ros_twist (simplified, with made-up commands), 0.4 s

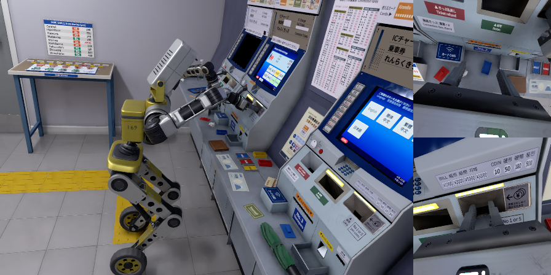R 608 154 228, 92 9 -38, 10 -100 0, 28. L 430 302 228, 51 3 -86, 3 -100 -1, 70. Base. Camera 70 -1351 778, 16 88 -44, 99 -12 11

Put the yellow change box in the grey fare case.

right_twist: {linear: {x: 0.000, y: 0.000, z: 0.000}, angular: {x: 0.00, y: 0.00, z: 0.00}}
right_gripper: {position: 0.028}
left_twist: {linear: {x: -0.111, y: 0.036, z: -0.184}, angular: {x: -0.03, y: 0.63, z: -0.06}}
left_gripper: {position: 0.070}
cmd_vel: {linear: {x: 0.000, y: 0.000}, angular: {z: 0.000}}
